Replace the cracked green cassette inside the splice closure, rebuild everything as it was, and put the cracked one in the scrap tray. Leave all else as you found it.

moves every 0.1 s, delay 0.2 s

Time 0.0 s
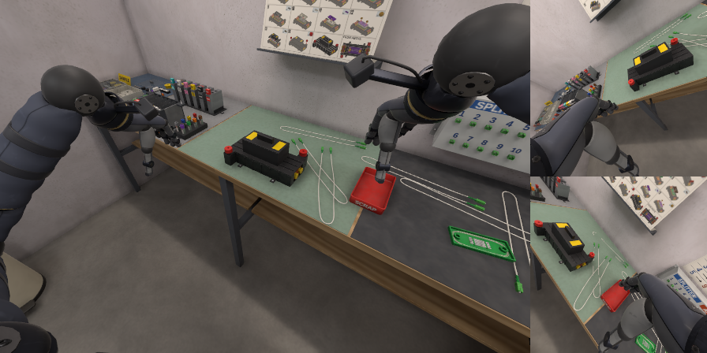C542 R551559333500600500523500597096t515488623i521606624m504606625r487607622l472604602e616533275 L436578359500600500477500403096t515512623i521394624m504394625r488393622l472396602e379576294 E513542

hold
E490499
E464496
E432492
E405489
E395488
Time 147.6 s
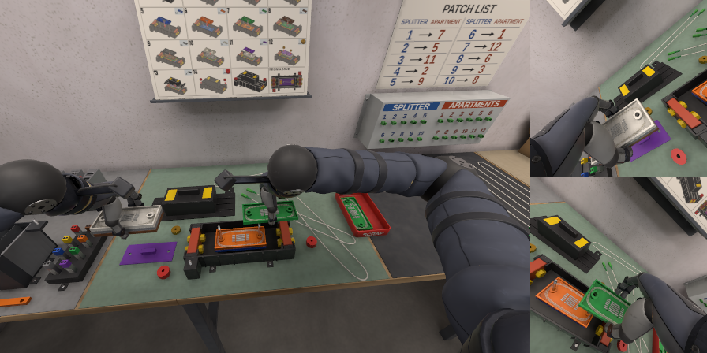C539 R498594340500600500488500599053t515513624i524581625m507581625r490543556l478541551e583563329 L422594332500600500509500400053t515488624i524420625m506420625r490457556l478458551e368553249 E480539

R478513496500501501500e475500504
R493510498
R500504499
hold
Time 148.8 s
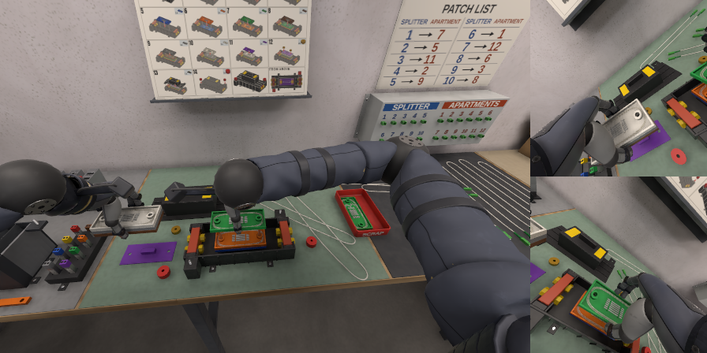C538 R483599337500600500490500600053t515513624i524581625m507581625r490543556l478541551e562557336 L422595332500600500509500400053t515488624i524420625m506420625r490457556l478458551e368553249 E480539

R501508500e499495500 Lt500482498m501509498
R501504500
hold
hold
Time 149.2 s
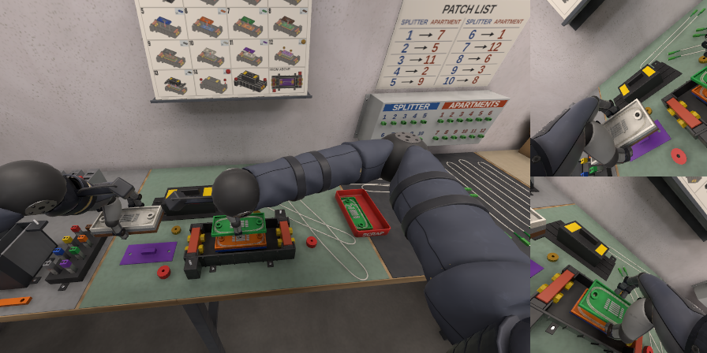C538 R483602337502600501491499600053t515513624i524581625m507581625r490543556l478541551e562554336 L422594332500600500509500400053t515488624i524420625m506420625r490457556l478458551e368553249 E480539

hold
R500502500
R500505500
R500507500
R500506500
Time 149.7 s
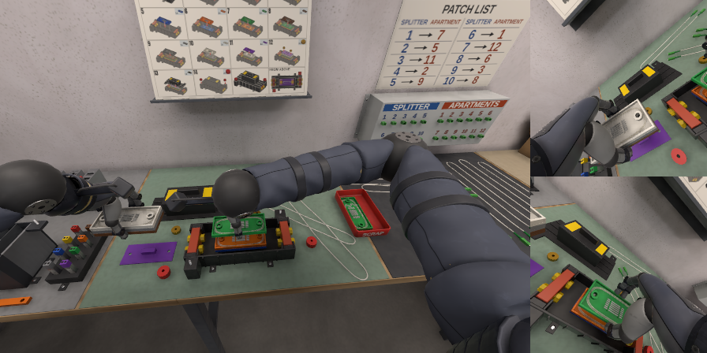C538 R483603337502600501491499600053t515513624i524581625m507581625r490543556l478541551e562554336 L422594332500600500509500400053t514488624i524420625m507420625r490457556l478458551e368553249 E480539

hold
R500501500
Lt502481498m499510498
hold
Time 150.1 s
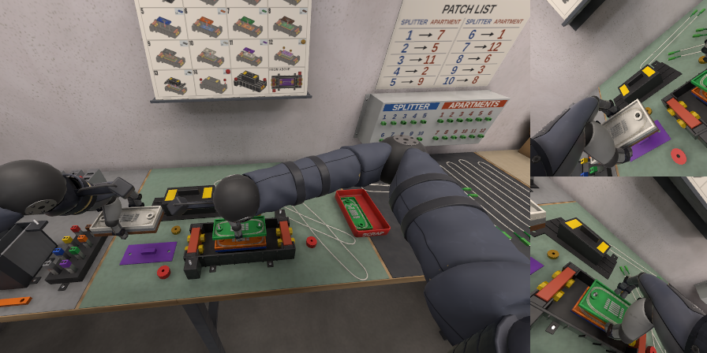C538 R483605337502600501491499600053t515513624i524581625m507581625r490543556l478541551e562556336 L422594332500600500509500400053t514488624i524420625m507420625r490457556l478458551e368553249 E480539

R500501499
R500508499
R500515500
R500515500
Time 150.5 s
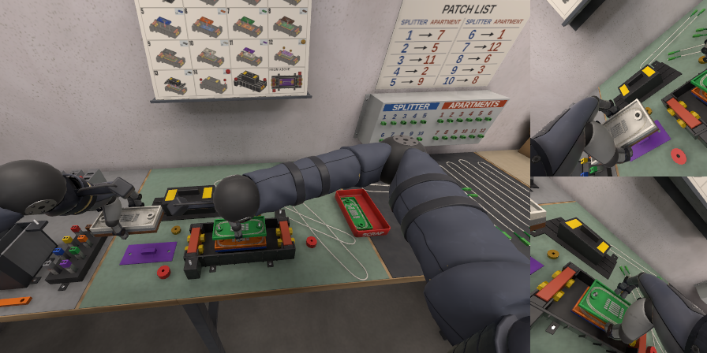C538 R483606337502600501491499600053t515513624i524581625m507581625r490543556l478541551e562557336 L422594332500600500509500400053t515488624i524420625m506420625r490457556l478458551e368553249 E480539

R500511500t500514499i499493500m500493499
R500509500t500505500i500498500m500498500
R500507500t500499500i500501500m500501500
R500504500t500498500i500502500m500502500
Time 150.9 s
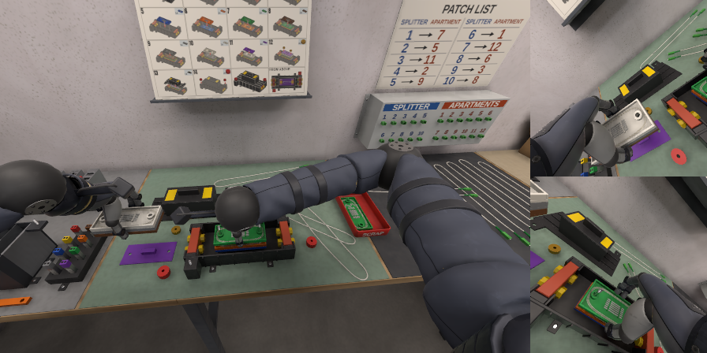C538 R483611337502600501491499600053t515513624i524581625m507581625r490543556l478541551e561559336 L422594332500600500509500400053t515488624i524420625m506420625r490457556l478458551e368553249 E480539

Rt500497500i500503500m500503500
Ri500503500m500503500
Ri500502500m500502500
Rt500499500r500498504l500500503
Rl500499503
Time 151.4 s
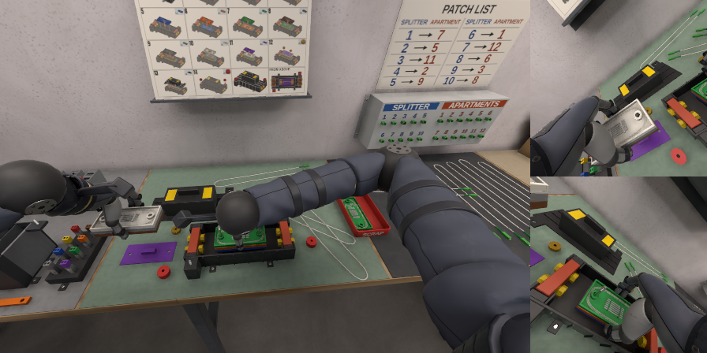C538 R483613338502600501491499600061t515509624i524585625m507585626r490543556l478541551e561561336 L422594332500600500509500400053t515488624i524420625m506420625r490457556l478458551e368553249 E480539

R501497500r500498507l501498506
R501484500l500499504e502488501
R502470500500499500500t500504500i500496500m500496500r500499506l501499505 L502499500
R513460500500493500500t500512500i500488500m500488500 L513499501
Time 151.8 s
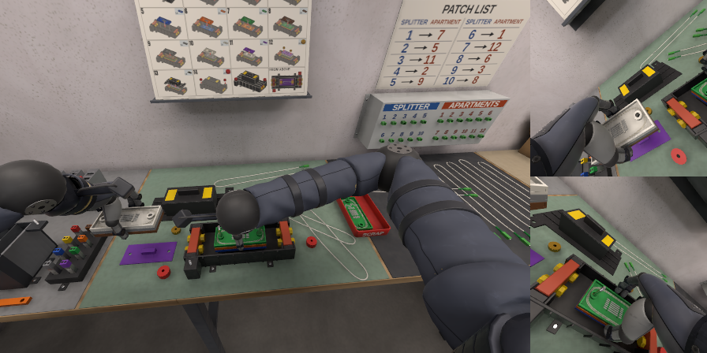C538 R483610338502600501491499600061t515509624i524585625m507585626r490541562l479540556e562558336 L422594332500600500509500400053t515488624i524420625m506420625r490457556l478458551e368553249 E480539

R528458501500485500500t500505500i500498500m500498499 L525499502
R546471502499476500500i500498500m500498500l500500501 L533499503
R558488503499469501500t500503500i500496500m500496500e593498459 L535499504e515496524
R561497503499467501500t500503500i500495500m500495500e593502443 L535500504
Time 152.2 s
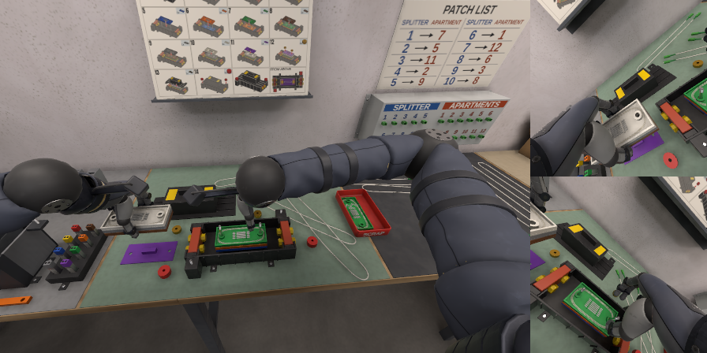C538 R491595338502600501475499597047t515516624i524579626m507579625r490540566l479539559e572552334 L430594333500600500509500400053t515488624i524420625m506420625r490457556l478458551e371553253 E480539

R560498502499467500500t500504500i500495500m500495500 L533500503
R556498502499469500500t500503499m500498499 L531500502
R553497503500471500500t501500500m500499500 L529500502
R548497503500474501500t500503500i500498500m500498500 L530500503
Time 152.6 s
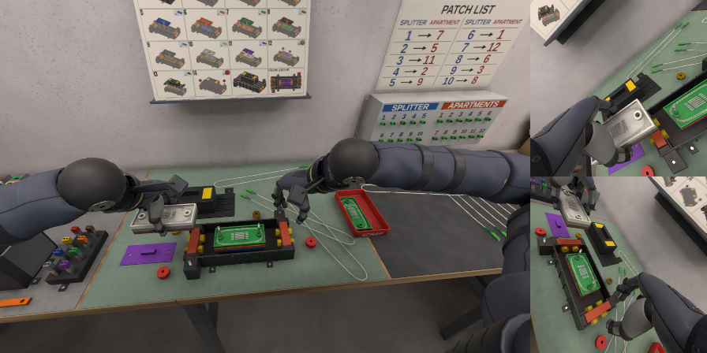C538 R520594339501600500429501570040t515519624i524574626m507574625r490540566l479539560e615553304 L446594334500600500509500400053t515488624i524420625m506420625r490457556l478458551e379553266 E480539

R539497502500478501500t501509499i499495499m499495499r500500498l500500498 L533500504
R527498502500484500500t500501500i499500500m499500500r500500501l501500500 L535500504
R513500501i500502500m500502500r500500501 L535500504e525497523
Rr500500501l500500501 L534500503e528494522
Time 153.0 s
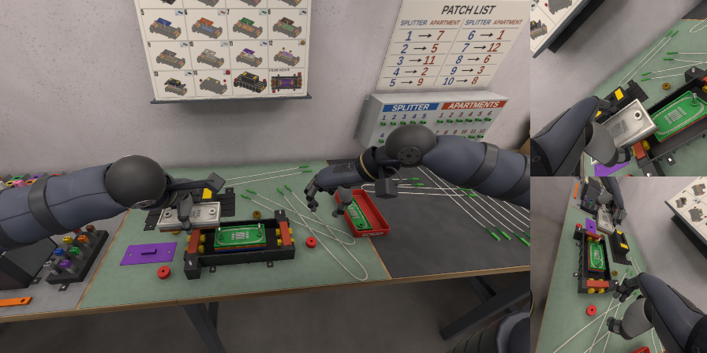C538 R536593340499600500411499546031t515524624i523570625m506571625r490540565l478539559e624553289 L458594335500600500509500400053t515488624i524420625m506420625r490457556l478458551e385553274 E480539

R499500499500499500500 L535500503
L535500503
R500499500 L533501503
L526505502
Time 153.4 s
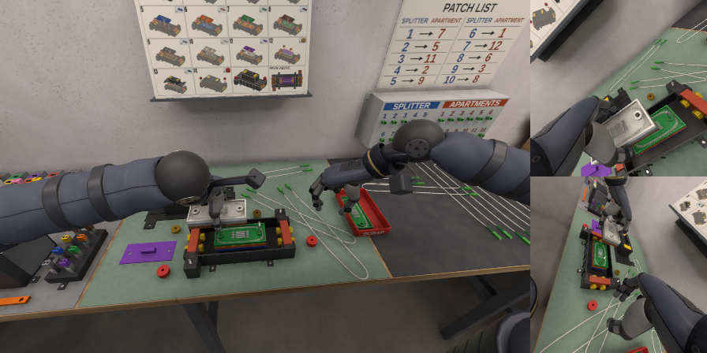C538 R538592340499600500409499542038t515521624i524574625m506574625r490540566l478539560e626553287 L474594337500600500509500400053t515488624i524420625m506420625r490457556l478458551e398550284 E480539

L513511501501500500500
L504513500
L500508500
hold
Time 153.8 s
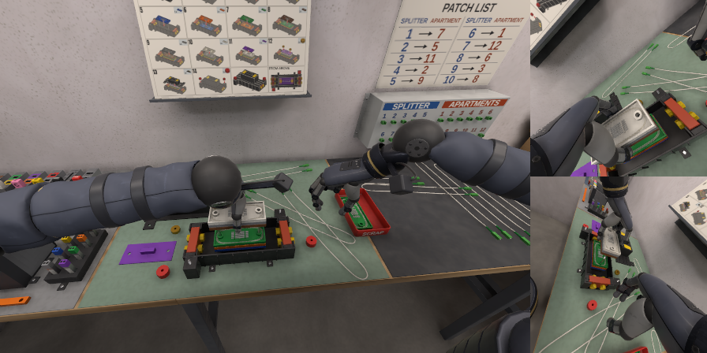C538 R538592340499600500409499541038t515521624i524574625m506574625r490540566l478539560e625553287 L483597338500600500509500400053t515488624i524420625m506420625r490457556l478458551e407552289 E480539

hold
Lt503481498
hold
hold
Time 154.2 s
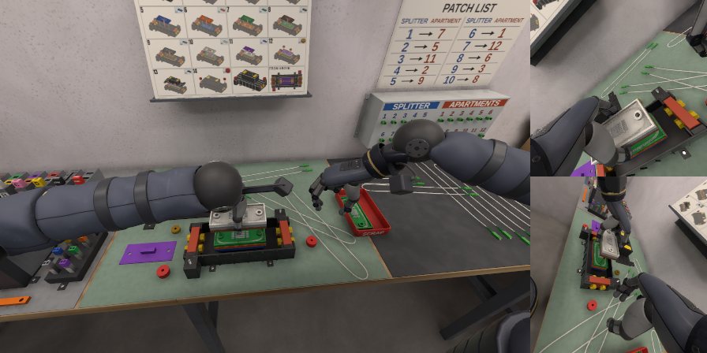C538 R538592340499600500409499542038t515521624i524574625m506574625r490540566l478539560e625553287 L483598338500600501509501400053t515488624i524420625m506420625r490457556l478458551e407553289 E480539

hold
L500504499
L500507499499499500500t500481497m500509498
L499508499
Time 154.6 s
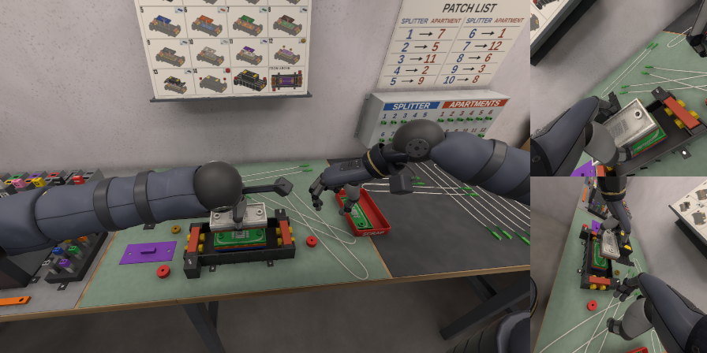C538 R538592340500600500409499542038t515521624i524574625m506574625r490540566l478539560e626553287 L483599338500600501509501400053t517488624i524420625m506421625r490457556l478458551e407553289 E480539

L499507499
L500505499
L500502500
hold
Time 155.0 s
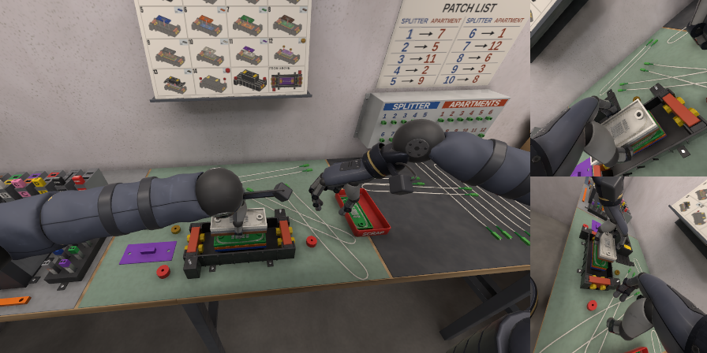C538 R538592340500600500409499542038t515521624i524574625m506574625r490540566l478539560e626553287 L483602337500600500509500400053t517488624i524420625m506421625r490457556l478458551e407555289 E480539

hold
L500502500t499481497
L500505500
L500507500e500499500
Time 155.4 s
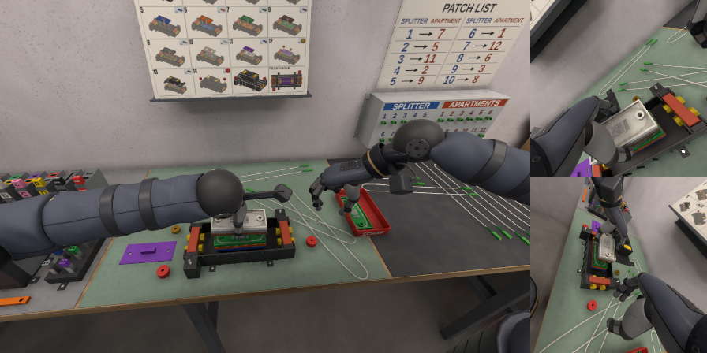C538 R538592340499600500409499542038t515521624i524574625m506574625r490540566l478539560e626553287 L483602338500600500509500400053t517488624i524420625m506421625r490457556l478458551e407555289 E480539

L500506500
L500503499
L500501499
hold
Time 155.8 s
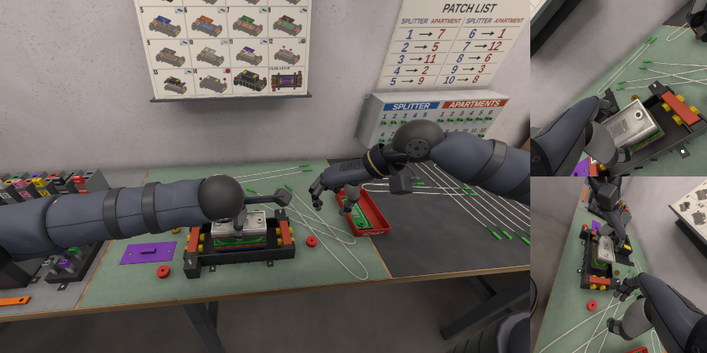C538 R538592340499600500409499542038t515521624i524574625m506574625r490540566l478539560e626553287 L483605338500600500509500400053t515488624i524420625m506420625r490457556l478458551e407556289 E480539

hold
L500503500
L500507500
L500509500
L500508500t501486499i499506500m500507499
